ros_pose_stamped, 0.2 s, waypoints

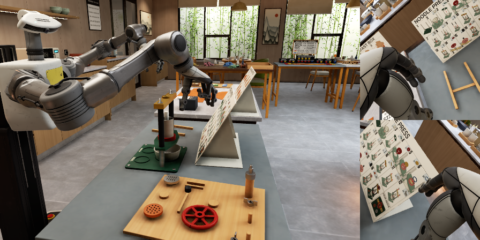R 685 -326 274, -1 6 -100, 93 37 1, 104, tips 9 -10 133, 26 111 135, 7 113 135, -11 43 71. L 553 304 332, 0 0 -100, -94 34 0, 49, tips 13 -18 134, 25 -83 136, 7 -84 135, -11 -43 71. Base. Camera 511 -1218 492, 12 95 -29, 99 -13 -1
right_pose: {position: {x: 0.6854, y: -0.3265, z: 0.2741}, orientation: {x: -0.559, y: -0.828, z: -0.021, w: 0.023}}
right_gripper: {position: 0.1037}
right_thumb: {thumb_x: 0.0087, thumb_y: -0.0101, thumb_z: 0.1330}
right_index: {index_x: 0.0258, index_y: 0.1107, index_z: 0.1355}
right_middle: {middle_x: 0.0070, middle_y: 0.1129, middle_z: 0.1350}
right_ring: {ring_x: -0.0107, ring_y: 0.0434, ring_z: 0.0709}
left_pose: {position: {x: 0.5533, y: 0.3045, z: 0.3321}, orientation: {x: -0.576, y: 0.817, z: -0.001, w: 0.001}}
left_gripper: {position: 0.0487}
left_thumb: {thumb_x: 0.0133, thumb_y: -0.0184, thumb_z: 0.1343}
left_index: {index_x: 0.0253, index_y: -0.0828, index_z: 0.1358}
left_middle: {middle_x: 0.0067, middle_y: -0.0836, middle_z: 0.1354}
left_ring: {ring_x: -0.0107, ring_y: -0.0434, ring_z: 0.0709}
base: {forward: 0.0000, left: 0.0000, turn_left: 0.000}

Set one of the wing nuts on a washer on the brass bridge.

right_pose: {position: {x: 0.6854, y: -0.3256, z: 0.2744}, orientation: {x: -0.559, y: -0.828, z: -0.021, w: 0.023}}
right_thumb: {thumb_x: 0.0090, thumb_y: -0.0104, thumb_z: 0.1331}
right_index: {index_x: 0.0255, index_y: 0.1118, index_z: 0.1356}
right_middle: {middle_x: 0.0069, middle_y: 0.1132, middle_z: 0.1349}
right_ring: {ring_x: -0.0107, ring_y: 0.0440, ring_z: 0.0705}
left_pose: {position: {x: 0.5533, y: 0.3055, z: 0.3319}, orientation: {x: -0.576, y: 0.817, z: -0.001, w: 0.001}}
left_gripper: {position: 0.0484}
left_thumb: {thumb_x: 0.0131, thumb_y: -0.0178, thumb_z: 0.1343}
left_index: {index_x: 0.0253, index_y: -0.0827, index_z: 0.1358}
left_middle: {middle_x: 0.0067, middle_y: -0.0837, middle_z: 0.1356}
left_ring: {ring_x: -0.0108, ring_y: -0.0439, ring_z: 0.0704}
base: {forward: 0.0006, left: -0.0224, turn_left: 0.000}
